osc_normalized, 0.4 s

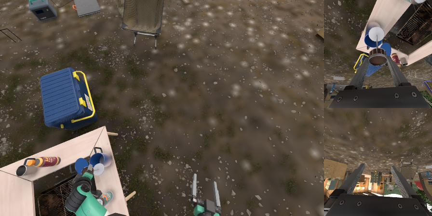R 218 -199 811, 75 0 -66, 0 100 0, 80. L 32 374 702, 8 50 -86, -99 17 0, 53. Base. Camera 253 19 1439, 34 13 -93, 35 -94 0

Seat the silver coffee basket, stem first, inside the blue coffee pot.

[0.000, 0.000, 0.000, 0.000, 0.000, 0.000, -1.00, 0.000, 0.000, 0.000, 0.000, 0.000, 0.000, -0.18, 0.112, 0.014, -0.024]
